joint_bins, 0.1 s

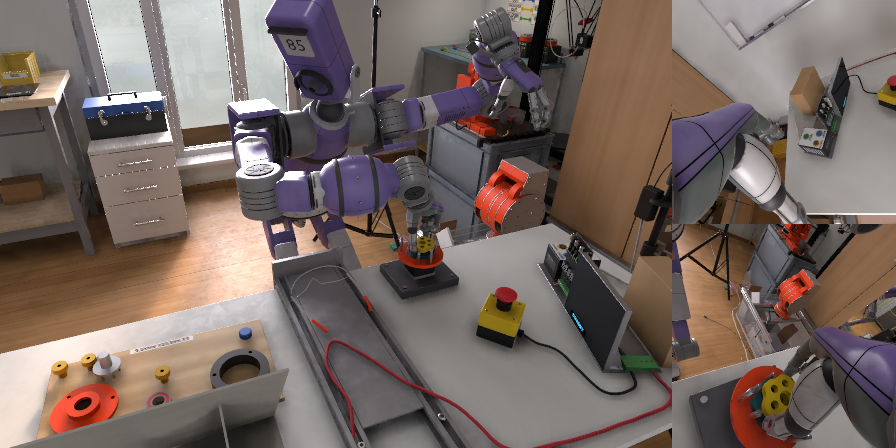R joints 126 18 -87 92 118 -70 -55, 443 83 105, 5 0 -100, -55 84 -2, 33, tips 15 13 125, 15 78 125, 6 45 63, -10 43 56. L joints 153 82 -62 119 89 -115 51, 380 372 335, 0 0 -100, -94 -34 0, 96, tips 15 12 123, 21 -106 124, 4 -106 125, -13 -107 122. Torso joints 296. Base. Camera 1212 -469 688, -79 35 -50, 41 91 -1

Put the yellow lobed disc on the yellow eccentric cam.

128 128 128 128 128 127 128 48 128 128 128 128 128 128 128 128 128 128 128 128 128 128 128 128 128 128 128 255 128 128 128 128 128 128 128 128 128 128 128 128 128 128 128 128
